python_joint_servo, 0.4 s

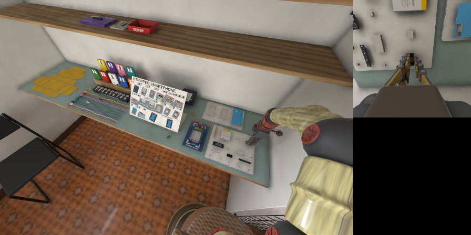R joints -2 18 34 82 0 45 -97, 635 20 834, 1 0 -100, 99 15 1, 11. Torso joints 130. Camera 43 230 1614, 52 32 -79, 52 -86 0
arm.servo_j([-0.029, 0.322, 0.599, 1.428, 0.007, 0.780, -1.697])
arm.gripper.move(0.011)
torso.move(0.130)

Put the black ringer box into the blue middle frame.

arm.servo_j([-0.035, 0.300, 0.590, 1.437, 0.007, 0.802, -1.690])
arm.gripper.move(0.009)
